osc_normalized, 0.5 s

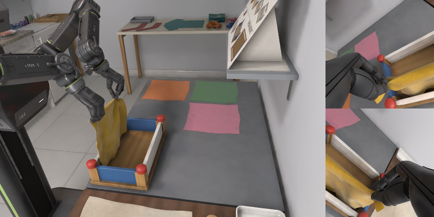R 448 -83 248, -13 0 -99, 99 1 -13, 0, tips 13 34 105, 18 45 106, 4 42 105, -11 38 102, -23 40 92. L 447 100 231, -13 -4 -99, -94 -30 14, 0, tips 14 -31 104, 19 -42 106, 2 -37 105, -11 -38 103, -24 -40 92. Base. Camera 859 -742 713, -22 83 -52, 97 21 -7

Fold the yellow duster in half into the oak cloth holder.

[0.141, 0.000, -0.114, 0.006, -0.097, 0.002, 1.00, 0.000, 0.000, 0.000, 0.000, 0.000, 0.000, 0.000, 0.000, 0.000, 0.000, 0.000, 0.000, 0.000, 0.000, 0.000, 0.141, 0.003, -0.105, 0.028, -0.098, -0.057, 1.00, 0.000, 0.000, 0.000, 0.000, 0.000, 0.000, 0.000, 0.000, 0.000, 0.000, 0.000, 0.000, 0.000, 0.000, 0.000, 0.000, 0.000, 0.000]
